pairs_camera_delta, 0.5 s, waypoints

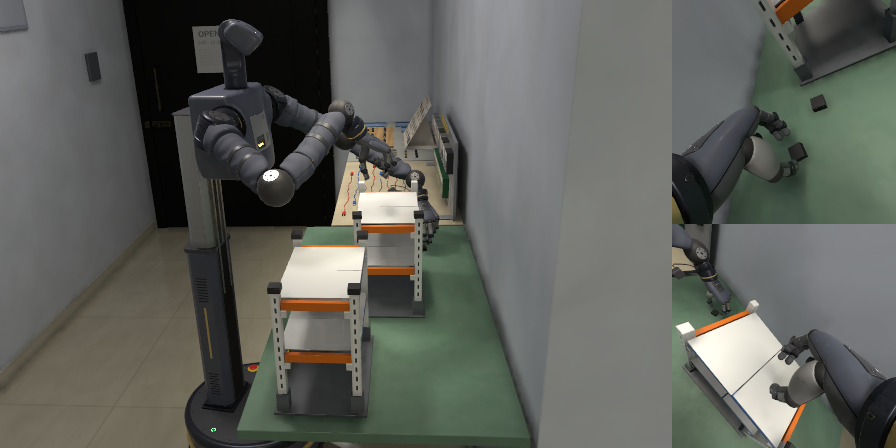R 117 -146 1784, 3 93 37, 96 -13 24, 40, tips 15 19 124, 23 74 125, 6 75 125, -10 40 66, -21 39 60. L 316 54 2215, 3 93 35, -30 -33 90, 40, tips 15 -19 125, 24 -74 125, 6 -74 125, -10 -40 66, -21 -39 60. Base. Camera 903, -4 -93 -36

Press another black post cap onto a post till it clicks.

R: position x=+0 y=+0 z=+0 grip=-1 thumb thumb_x=+0 thumb_y=+0 thumb_z=+0 index index_x=+0 index_y=+0 index_z=+0 middle middle_x=+1 middle_y=+0 middle_z=+0 ring ring_x=+0 ring_y=+0 ring_z=+0 little little_x=+0 little_y=+0 little_z=+0 | L: position x=-1 y=+7 z=+4 rotation rx=+0.3 ry=+0.2 rz=+0.0 grip=-1 thumb thumb_x=+0 thumb_y=+0 thumb_z=+0 index index_x=+0 index_y=+0 index_z=+0 middle middle_x=-1 middle_y=+0 middle_z=+0 ring ring_x=+0 ring_y=+0 ring_z=+0 little little_x=+0 little_y=+0 little_z=+0 | base forward=+0 left=+0 turn_left=+0.0
